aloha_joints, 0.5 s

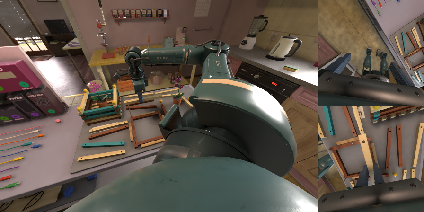R joints 118 81 -118 114 -86 88 -17, 379 -390 162, 0 0 -100, 75 -67 -1, 15. L joints 144 37 -112 99 -47 97 -124, 385 160 405, 0 0 -100, 0 -100 0, 110. Torso joints 429. Base. Head -59 43. Camera 72 -71 513, 38 -63 -68, -86 -52 0
[2.516, 0.638, -1.953, 1.721, -0.819, 1.700, -2.157, 1.00, 2.061, 1.407, -2.057, 1.982, -1.496, 1.540, -0.289, 0.13, 0.429, 0.000, 0.000, 0.000, -1.026, 0.750]

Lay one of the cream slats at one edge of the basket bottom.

[2.516, 0.638, -1.953, 1.721, -0.819, 1.700, -2.157, 1.00, 2.028, 1.408, -2.069, 1.983, -1.519, 1.501, -0.288, 0.00, 0.429, 0.000, 0.000, 0.000, -1.026, 0.750]
